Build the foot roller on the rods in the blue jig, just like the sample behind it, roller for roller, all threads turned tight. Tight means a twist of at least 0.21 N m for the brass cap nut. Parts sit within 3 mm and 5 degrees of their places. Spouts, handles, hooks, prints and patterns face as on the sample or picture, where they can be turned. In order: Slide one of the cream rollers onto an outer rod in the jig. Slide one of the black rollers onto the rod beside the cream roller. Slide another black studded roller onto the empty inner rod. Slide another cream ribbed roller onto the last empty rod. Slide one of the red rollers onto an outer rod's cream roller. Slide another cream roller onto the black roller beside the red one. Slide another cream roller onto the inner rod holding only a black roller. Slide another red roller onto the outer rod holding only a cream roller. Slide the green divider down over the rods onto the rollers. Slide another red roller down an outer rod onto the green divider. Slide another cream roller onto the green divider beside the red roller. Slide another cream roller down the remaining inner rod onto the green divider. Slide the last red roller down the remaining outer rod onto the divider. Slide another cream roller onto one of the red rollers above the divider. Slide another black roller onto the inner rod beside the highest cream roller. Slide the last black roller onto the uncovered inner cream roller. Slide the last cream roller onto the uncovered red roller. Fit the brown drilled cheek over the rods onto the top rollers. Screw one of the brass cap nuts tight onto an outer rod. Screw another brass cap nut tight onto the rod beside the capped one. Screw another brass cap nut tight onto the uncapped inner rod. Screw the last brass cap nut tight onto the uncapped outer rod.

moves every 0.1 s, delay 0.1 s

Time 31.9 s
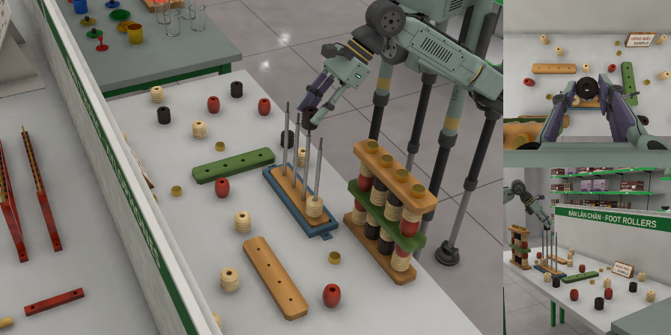C540 R532682513442576473457500591037e643683537

R500533500
R500540500
R500547500
R500552501e509530506
R500554501e509530507
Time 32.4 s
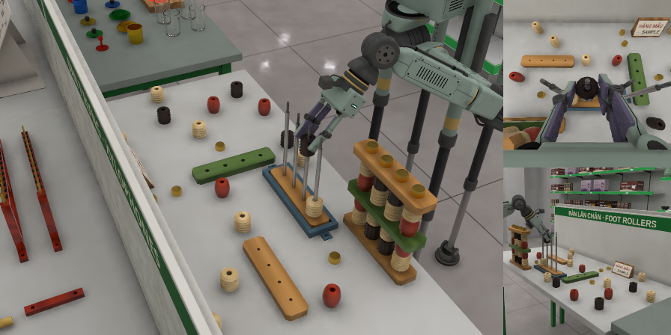C540 R532703513442576473458500591037e647696538

R501552500e508530508
R501551500e508531509
R500546501
R500538501
R500531500
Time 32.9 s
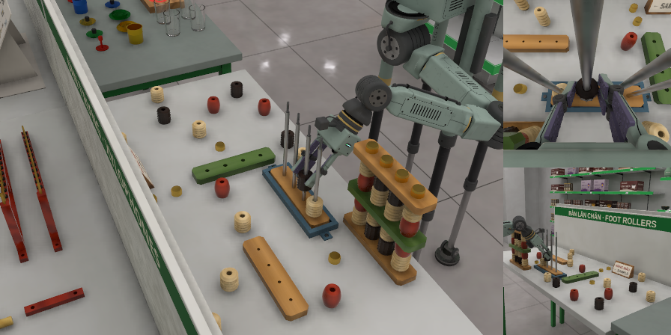C540 R532730513442576472457500590037e652712543

R500520500
R501512500501500499510
R501505500501500499505
hold
R500500500500500500500
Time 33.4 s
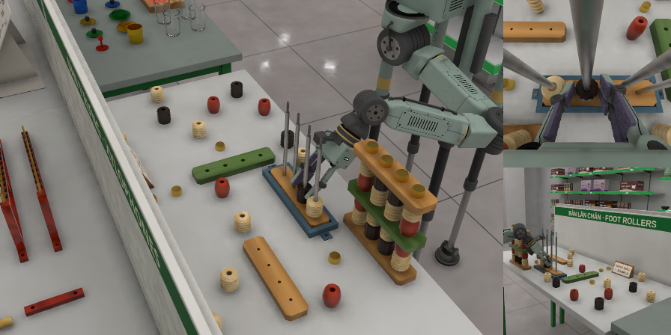C540 R532737513442577473458500591043e652718545

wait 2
R506496503
R513491506
R520486509
R522485513
R514487517500501500500
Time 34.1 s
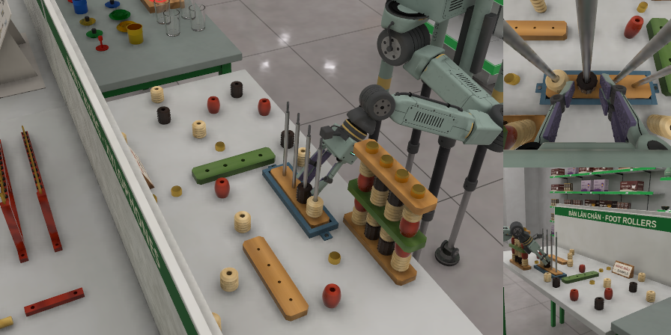C540 R537734516442577473458500591043e656717547

R503489522500502500503
R491489531500502500500e496489494
R484488540500503500500
R479488544500503500500
R476490542501503500500
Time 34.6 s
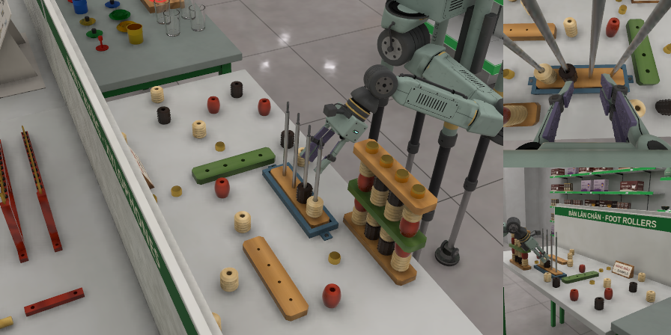C540 R537727530441576474460500592046e658713547

R469494541
R462497539500501500500
R457500537500501500503
R455501535e439481476
R455502533500500500500
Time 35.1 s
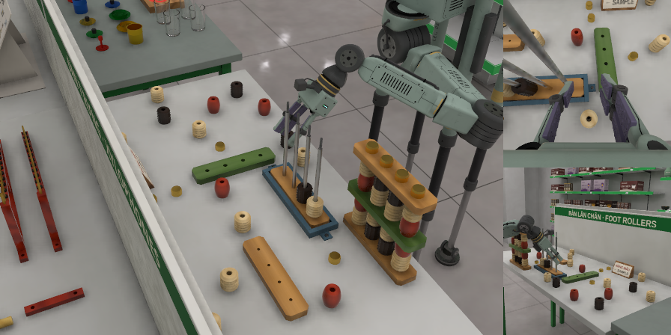C540 R519724552440577476463500593047e636705534

R454502533
R453503532500499501500
R454504530
R452504531
R452505530500499500503
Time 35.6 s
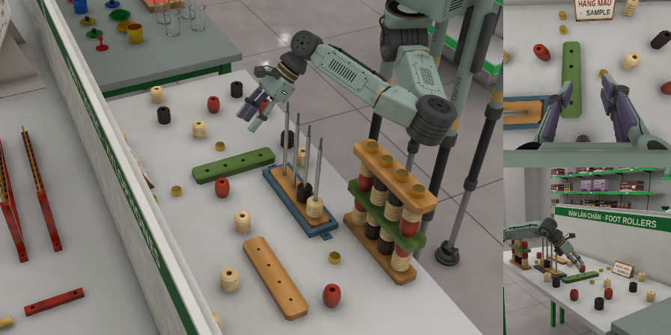C540 R495726569441577476462500593049e600698528

R453505529
R453505528500499500500
R452505528
R451506528500499501500
R451506528500499501500
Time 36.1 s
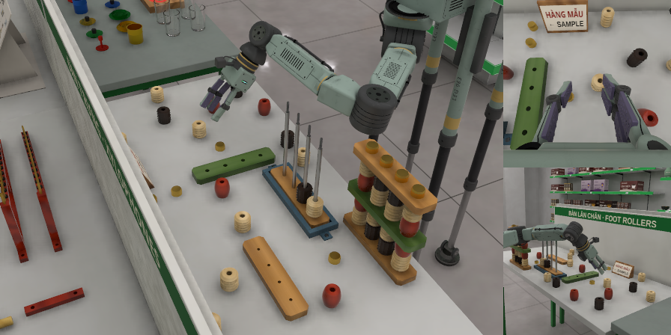C540 R469728585442577475460500592052e567695536

R451506528500499501500
R454506525500499500503e459497531
R456505523500499501503
R462504520
R471505515
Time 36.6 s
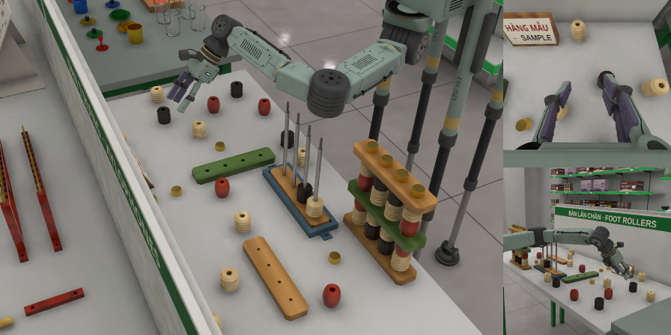C540 R444731599442577473458500591055e543694552

R481503509500500500500
R488502505
R494501501
hold
hold
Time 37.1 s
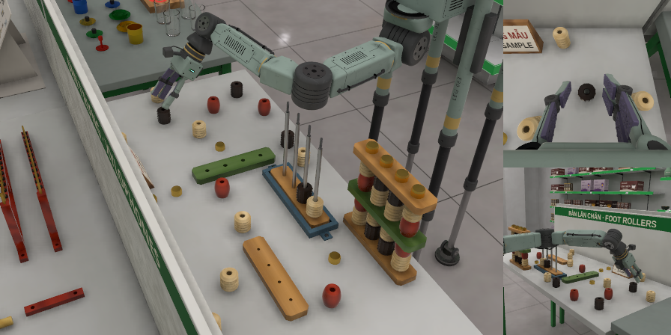C540 R434733605442577473458500591055e536695560

hold
hold
R500506500
R500513499
R500520499
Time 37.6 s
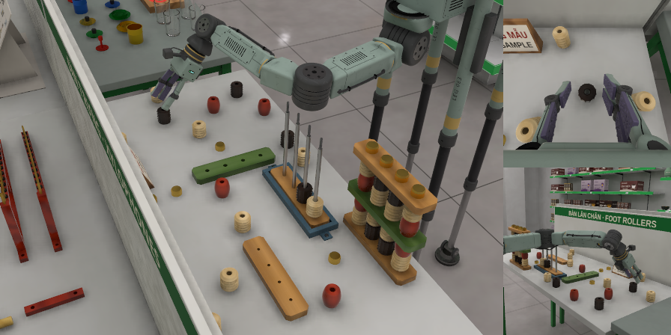C540 R434734605442577473458500591055e536695560

R500523499
R500520500
R500513500
R500505500
hold
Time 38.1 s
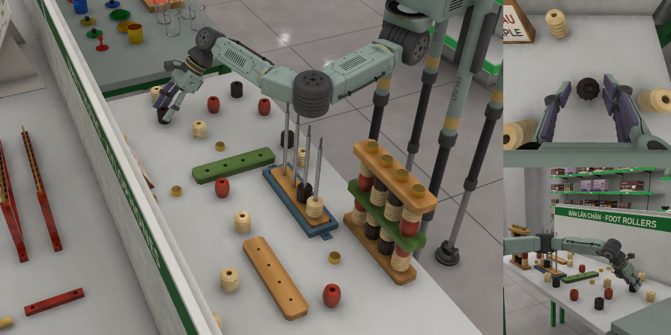C540 R434743604442577473458500591055e536700560

hold
R500500500500500500460
R500500500500500500460
R500500500500500500460
R500500500500500500460
R500500500500500500460
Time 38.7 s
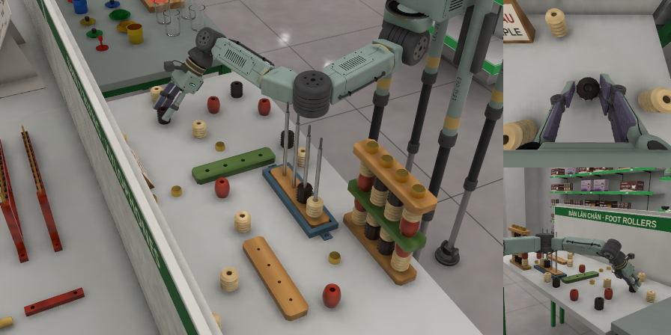C540 R434744604442577473458500591038e536701560

R500500500500500500490
R500500500500500500490
R500500500500500500490
R500496500
R501488499
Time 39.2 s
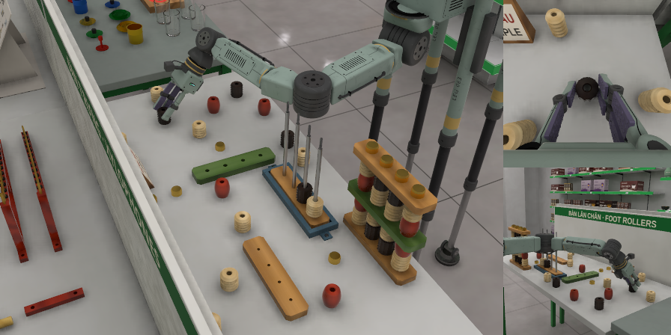C540 R434743604442577473458500591037e536701560

R506478495e504486495
R513470488e511482487
R521466480
R528467472
R533467468
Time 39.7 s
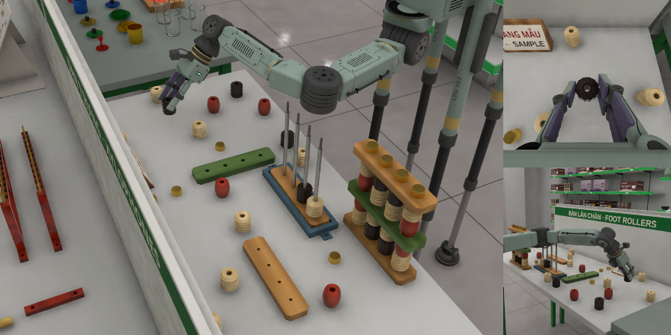C540 R441730598441576473458500591037e541694554

R535468466
R534468466
R534468467e539486476
R535468467e539486479
R534468467500501499500e540489481
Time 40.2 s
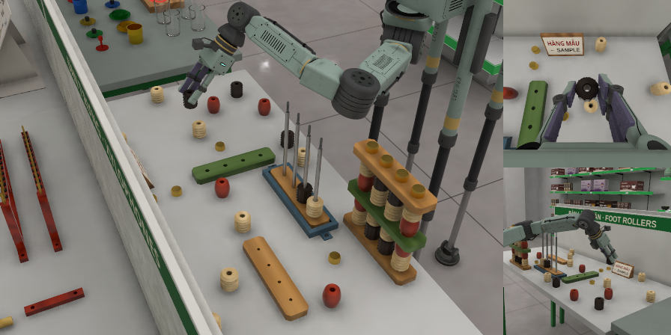C540 R459713580441576473458500591037e560688540

R534468466
R535468466
R535470467
R535470466
R536471466500500500500
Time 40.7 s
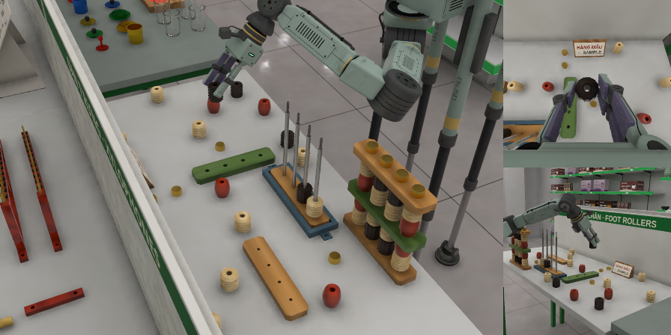C540 R480694561441577474459500591037e585683531

R538473465e541496494
R539475466e542499495
R539476466e540501497
R540480466e539503499
R542483466
